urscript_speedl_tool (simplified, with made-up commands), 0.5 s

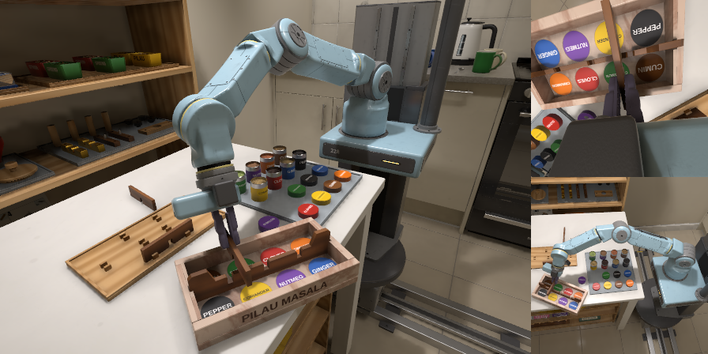R -68 316 395, 19 89 -41, -91 0 -42, 7. Base. Camera 400, -2 46 89, 100 3 0

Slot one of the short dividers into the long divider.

speedl(in_tool([0.013, 0.026, 0.008, 0.01, 0.08, -0.01]), a=5)
rq_move(255)
set_base([0.000, 0.000, 0.000])
